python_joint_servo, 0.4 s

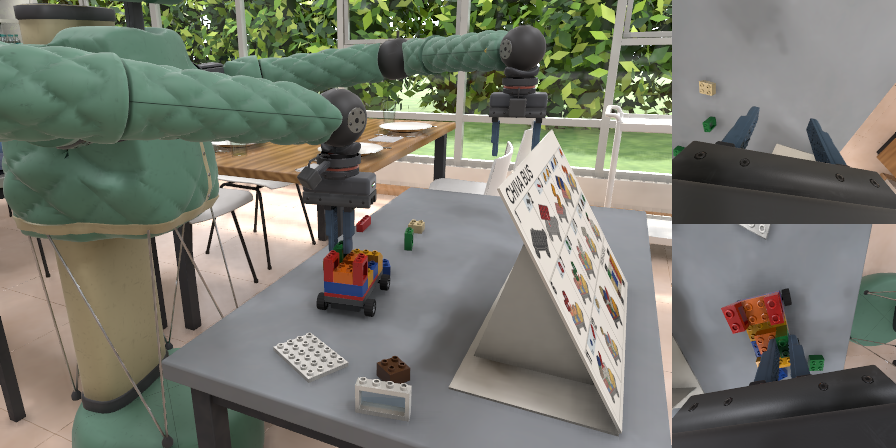R joints 111 62 -113 124 -85 80 -29, 628 -299 837, 0 0 -100, -100 2 0, 14. L joints 98 30 -92 82 -84 93 -39, 896 102 927, 0 0 -100, 100 -4 0, 67. Torso joints 495. Base. Camera 874 -1083 1154, -29 90 -32, 95 30 -2
right.servo_j([1.931, 1.087, -1.979, 2.171, -1.488, 1.404, -0.506])
right.gripper.move(0.014)
left.servo_j([1.711, 0.518, -1.601, 1.435, -1.465, 1.615, -0.689])
left.gripper.move(0.067)
torso.move(0.495)
base.move(0.000, 0.000, 0.000)

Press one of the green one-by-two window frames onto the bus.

right.servo_j([1.928, 1.087, -1.981, 2.170, -1.492, 1.402, -0.507])
right.gripper.move(0.007)
left.servo_j([1.711, 0.516, -1.601, 1.433, -1.464, 1.616, -0.690])
